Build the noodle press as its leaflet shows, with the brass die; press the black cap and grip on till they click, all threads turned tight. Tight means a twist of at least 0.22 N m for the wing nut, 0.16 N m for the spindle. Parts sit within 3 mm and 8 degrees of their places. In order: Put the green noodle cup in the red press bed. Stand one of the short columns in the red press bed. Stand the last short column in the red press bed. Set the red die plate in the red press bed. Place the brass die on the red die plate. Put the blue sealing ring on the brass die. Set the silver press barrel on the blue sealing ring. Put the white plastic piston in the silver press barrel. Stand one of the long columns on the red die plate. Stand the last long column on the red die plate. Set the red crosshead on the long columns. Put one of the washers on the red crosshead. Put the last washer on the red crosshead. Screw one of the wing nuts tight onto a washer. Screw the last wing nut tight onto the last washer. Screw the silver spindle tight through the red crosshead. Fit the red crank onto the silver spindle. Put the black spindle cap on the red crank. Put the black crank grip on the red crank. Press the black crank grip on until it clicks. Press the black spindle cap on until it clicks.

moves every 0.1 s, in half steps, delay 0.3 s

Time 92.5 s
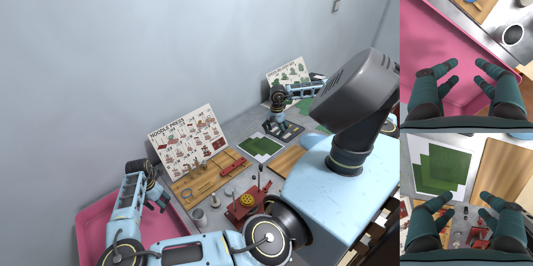C537 R570666447500600500574500433047t518469631i519531631m481531631r481469631e643605423 L430666357500600500594500466029t519523631i519477631m481477631r481523631e447604282

Lt500512503i500487503m500487503r500512503
Lt500528503i500472503m500472503r500528503
Lt500534500i500463500m500463500r500537500
Lt500531496i500468497m500468497r500533497
Lt500518496
Lr500510498
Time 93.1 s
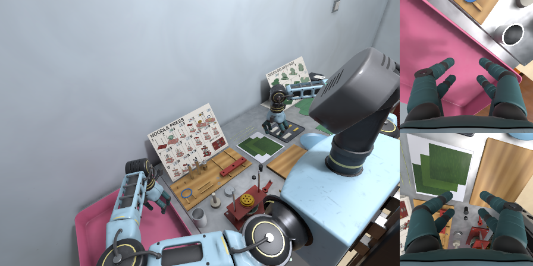C537 R570666447500600500574500433047t518469631i519531631m481531631r481469631e643605422 L430666357500600500594500466065t519542635i519460635m481461634r481539634e447604282

Li500496499m500496499
hold
L502488499t500487500i500512500m500512500r500488500
L502468499i500512500m500512500
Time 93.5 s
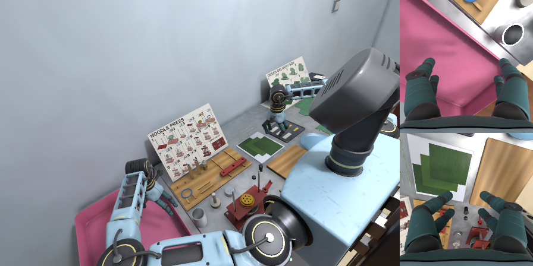C537 R570666447500600500574500433047t518469631i519531631m481531631r481469631e643605422 L430666357500600500594500466112t519566631i519435631m481435631r481566631e447604282

L504452505t500488500i500511500m500511500
L511446517499498498500t500489500i500510499m500510499r500490499
L519460538496494498500t500488494i500510499m500511499r500489499
L530488563492490496500t500488489i500511495m500511494r500489496
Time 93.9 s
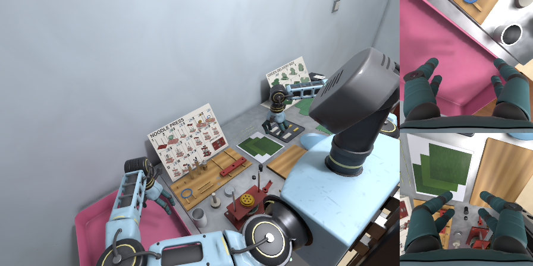C537 R570666447500600500574500433047t518469631i519531631m481531631r481469631e643605422 L430663357500600500594500466091t519553631i519446632m481446632r481555632e447603282

L541520590489488496500i500512488m500513488r500488489
L549542611488484494500t500495492i500507491m500506491r500493491
L555556621488482494500t500496495i500505491m500505491r500495491
L559564626487482493500t500499500i500501499m500500499r500498499e532518654
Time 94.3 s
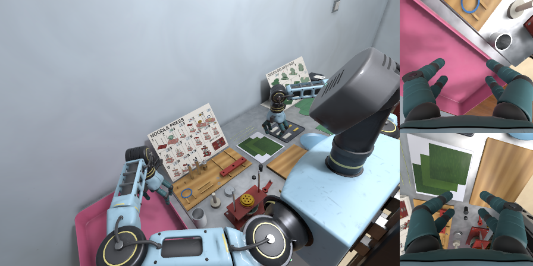C537 R570666447500600500574500433047t518469631i519531631m481531631r481469631e643605422 L434659366502600496595497470064t519539622i519459627m481459627r481542628e447601293

L556578616490484493500t500494499i500510498m500510498r500490498e542530644
L547594598491486494500t500499499i500503497m500503497r500497496
L533610570495490496500t500495498i500508498m500508498r500492498
L520622540t500491496i500514495m500514495r500486495
